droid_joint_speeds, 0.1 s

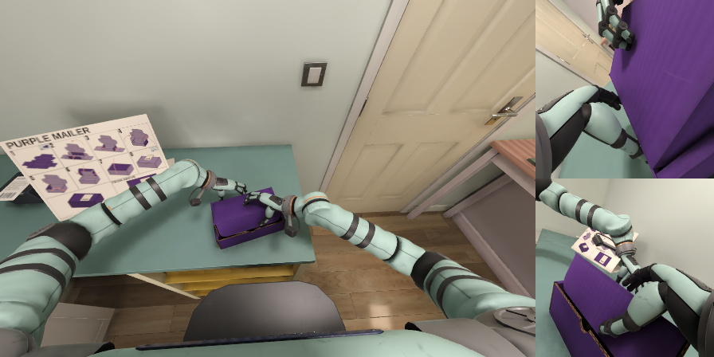R joints 24 34 -47 115 57 -41 33, 365 26 116, -6 60 -80, 72 58 38, 66, tips 14 -1 104, 18 78 105, 4 78 105. L joints 42 43 -51 90 99 -59 -23, 464 107 58, 2 -8 -100, -26 96 -9, 80, tips 13 7 104, 17 -87 105, 3 -85 105. Torso joints 347. Base. Head -3 49. Camera 88 -4 623, 63 -3 -77, -5 -100 0

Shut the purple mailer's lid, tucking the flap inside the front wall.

[-0.02, -0.02, -0.02, 0.00, 0.00, -0.13, 0.05, 0.24, 0.000, 0.000, 0.000, 0.000, 0.000, 0.000, 0.000, 0.000, 0.000, 0.00, 0.00, 0.00, 0.00, 0.01, 0.00, -0.01, 0.02, 0.000, 0.000, 0.000, 0.000, 0.000, 0.000, 0.000, 0.000, 0.000, 0.000, 0.000, 0.000, 0.00, 0.00, 0.00]
